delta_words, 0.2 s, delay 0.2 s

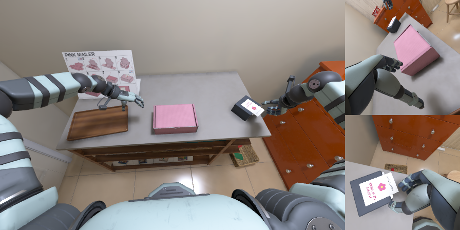R 492 526 408, -37 76 54, 80 55 -23, 37, tips 13 15 104, 17 64 105, 3 64 105, -11 65 102. L -206 530 402, 1 100 0, -97 1 -26, 81, tips 13 10 103, 18 -88 105, 3 -89 105, -10 -90 102. Base. Head -4 56. Camera 1496, 0 83 56, 100 0 0

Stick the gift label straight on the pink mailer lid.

R right 26 down 20 away 5 tipnear 6 cw 12 tipleft 12 close 1t500499500i500499500m500500500r500500500 L right 0t500500500i500499499m500500500r500501499 B500500500
